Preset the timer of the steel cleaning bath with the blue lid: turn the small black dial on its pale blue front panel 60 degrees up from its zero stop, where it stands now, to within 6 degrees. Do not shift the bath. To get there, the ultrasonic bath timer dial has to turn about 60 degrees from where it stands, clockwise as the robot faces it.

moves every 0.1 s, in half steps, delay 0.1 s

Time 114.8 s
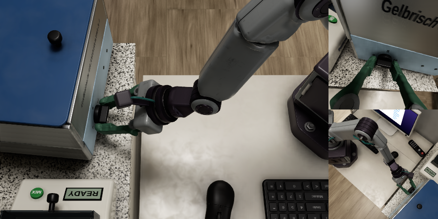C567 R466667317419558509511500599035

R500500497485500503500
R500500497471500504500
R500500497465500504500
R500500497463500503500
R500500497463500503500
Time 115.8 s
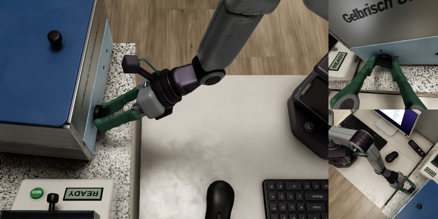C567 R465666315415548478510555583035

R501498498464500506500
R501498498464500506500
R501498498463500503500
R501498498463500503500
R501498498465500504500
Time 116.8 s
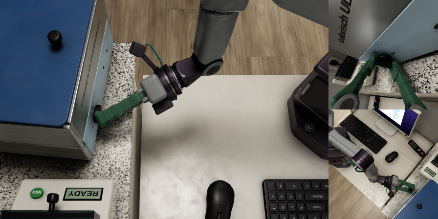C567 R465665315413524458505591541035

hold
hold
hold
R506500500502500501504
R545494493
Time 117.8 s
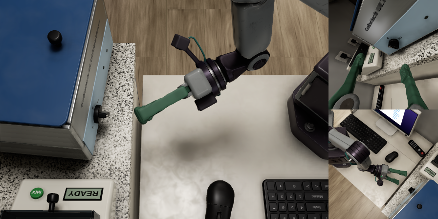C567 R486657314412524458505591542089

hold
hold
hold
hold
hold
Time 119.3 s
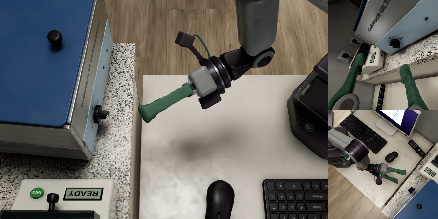C567 R486656314413524458505591542089

hold
hold
hold
hold
hold
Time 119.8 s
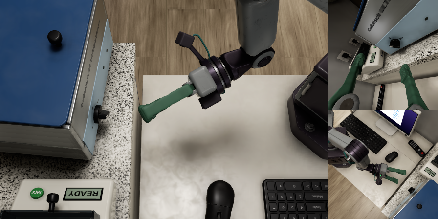C567 R486656314413524458505591542089

hold
hold
hold
hold
hold
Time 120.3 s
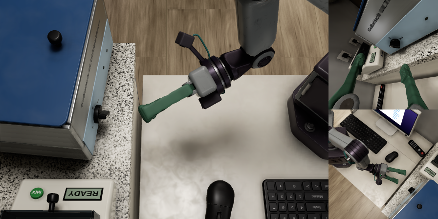C567 R486656314413524458505591542089

done
